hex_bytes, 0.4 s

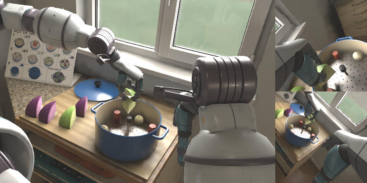R 143 377 462, 0 100 1, 11 -1 99, 119, tips 21 -14 152, 30 130 154, 6 130 154. L 8 482 831, 1 100 0, -100 1 -8, 8, tips 22 -38 153, 24 -78 155, 9 -55 79. Base. Camera 672, 4 48 88, 100 -9 0

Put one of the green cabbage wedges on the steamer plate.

8008008008008008000008008008008008008008008008007F9802AEC7F3802800FFF800800800800800800800800800800800800
